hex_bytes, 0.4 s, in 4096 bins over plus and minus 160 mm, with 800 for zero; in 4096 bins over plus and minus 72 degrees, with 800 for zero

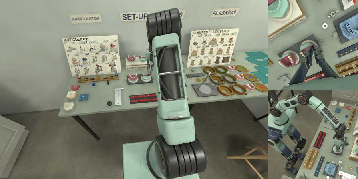R 125 591 651, 0 100 0, 99 0 -12, 8. Base. Camera 675, 0 79 61, 100 0 0

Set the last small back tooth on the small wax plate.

802800878800800800F01800800800
